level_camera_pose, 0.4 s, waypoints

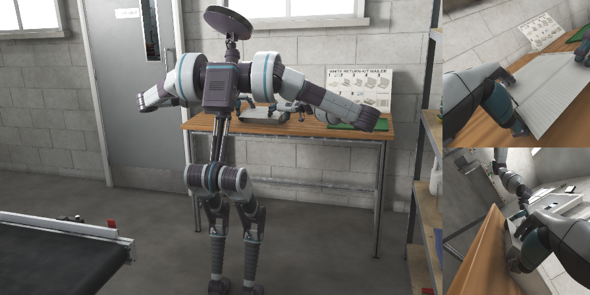R 305 644 2375, -32 71 63, -81 -55 21, 62, tips 21 17 153, 30 99 155, 6 99 154. L 128 635 2530, 33 93 16, -67 35 -65, 119, tips 20 9 152, 30 -130 153, 5 -131 154. Base. Camera 1519, -2 33 95, 100 5 0
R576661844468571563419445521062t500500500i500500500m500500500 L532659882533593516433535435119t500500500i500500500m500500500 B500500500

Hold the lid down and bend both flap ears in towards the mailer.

R577664843483570570414455524045t501502499i502488499 L531660883534593512428533439118t505501501m499503502
